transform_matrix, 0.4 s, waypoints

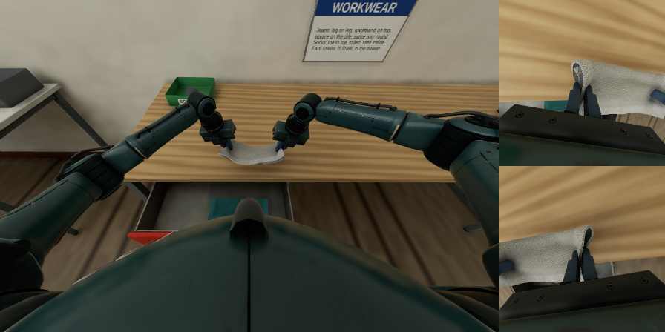R 548 -118 923, 18 21 -96, -3 -98 -22, 7. L 558 81 924, 16 -25 -96, -11 -97 23, 9. Base. Head 0 52. Camera 104 0 1385, 62 0 -79, 0 -100 0
right matrix: 0.983 -0.025 0.181 0.548 -0.064 -0.975 0.211 -0.118 0.172 -0.219 -0.961 0.923; gripper: 0.007
left matrix: 0.981 -0.112 0.156 0.558 -0.071 -0.967 -0.246 0.081 0.178 0.231 -0.957 0.924; gripper: 0.009
base: 0.000 0.000 0.000
head: -0.001 0.908

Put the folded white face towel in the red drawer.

right matrix: 0.995 0.009 0.099 0.450 -0.013 -0.977 0.215 -0.072 0.099 -0.215 -0.972 0.917; gripper: 0.005
left matrix: 0.995 -0.046 0.086 0.449 -0.026 -0.973 -0.229 0.131 0.094 0.226 -0.970 0.918; gripper: 0.005
